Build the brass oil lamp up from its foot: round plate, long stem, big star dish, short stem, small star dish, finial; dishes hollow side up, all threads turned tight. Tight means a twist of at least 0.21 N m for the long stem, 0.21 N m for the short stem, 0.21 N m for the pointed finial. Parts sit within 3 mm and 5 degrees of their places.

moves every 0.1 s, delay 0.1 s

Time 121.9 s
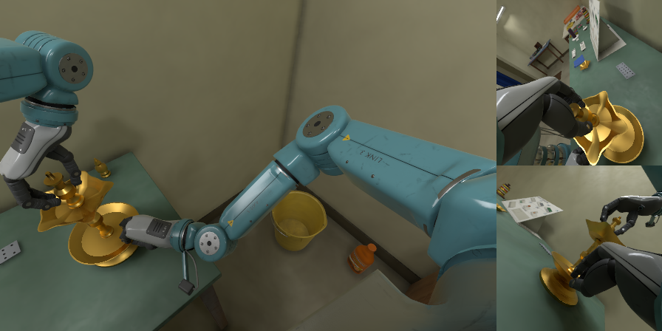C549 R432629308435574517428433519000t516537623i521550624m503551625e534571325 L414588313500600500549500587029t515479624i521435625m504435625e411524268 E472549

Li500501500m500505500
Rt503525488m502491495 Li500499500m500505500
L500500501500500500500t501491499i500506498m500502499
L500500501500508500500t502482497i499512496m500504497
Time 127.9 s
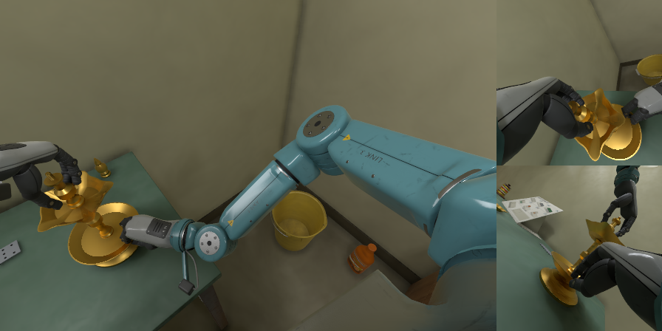C549 R432629308435574517428433519000t516537623i521550624m502551625e534570326 L415589313500600499502499400038t515480624i522427625m504427625e387502233 E472549

L499500501500458500500e494527516
L499500501500448500500
L498500501500445500500
L499500501500444501500
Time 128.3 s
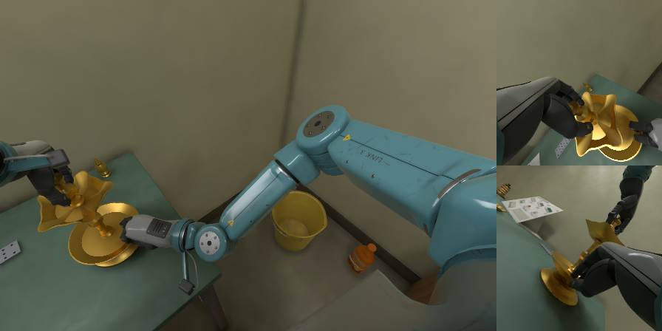C549 R432629308435574517428433519000t516537623i521550624m502551625e534570326 L415589313501600500556500417038t515480624i522427625m504427625e387511240 E472549

L499501500500444501500
L499501499500444500500e532506535
L499500499500445500500
L499500499499445500500t500495501i500505500m500505500
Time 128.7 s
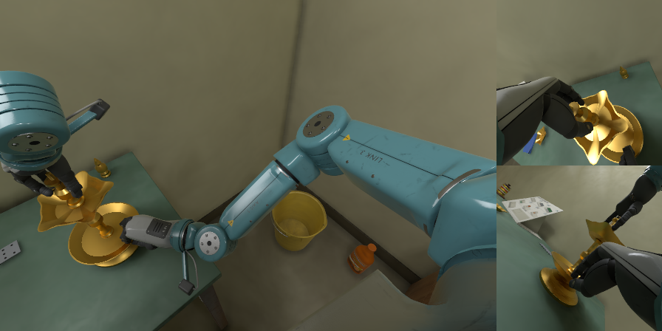C549 R432629308435574517428433519000t516537623i521550624m502551625e534570325 L414589313500600501599500485038t515480624i522427625m504427625e399513256 E472549

L499500499499445500500e523517523
L499500499500445500500t500495500i500505500m500505500
L499500499500445501500t501500500i500506500m500505500
L499500499500455501500i500505500m500505500
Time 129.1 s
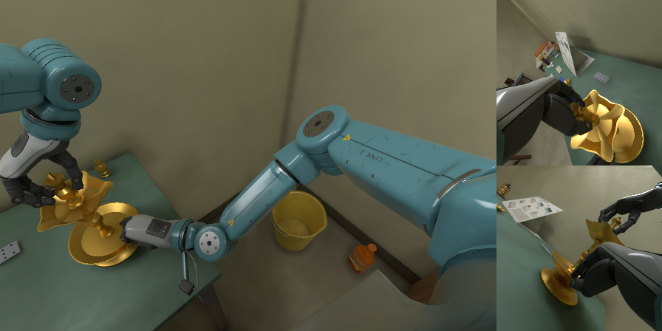C549 R432629308435574517428433519000t516537623i521550625m502551625e534570325 L414588313500600500579500562030t514477625i522432626m504432625e408519265 E472549

L499500500500477500500i500506500m500506500e506507505
L499500500500494500500i500506500m500506500
Li500502500m500506500
Rt503526488m502490494 L500501501500500500500t500496499i499502499m500501499
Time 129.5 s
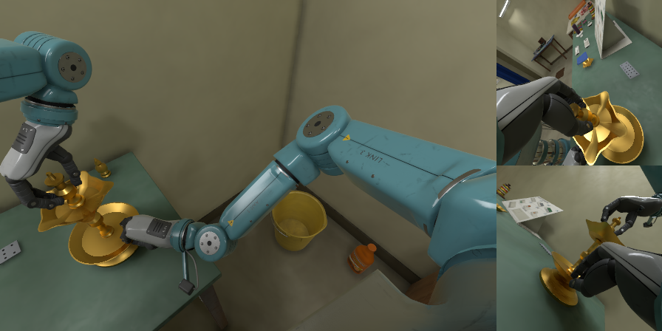C549 R432629308435574517428433519000t516537623i521550625m502551625e534571325 L414589313500600500547500588026t515479625i522438626m504438626e411524268 E472549

L500500501t501485497i499508497m501503498
Lt502477494i499514495m501506497
L500500500500510500500t502476494i499515495m501508497
L499500501500532500500t502476493i499516494
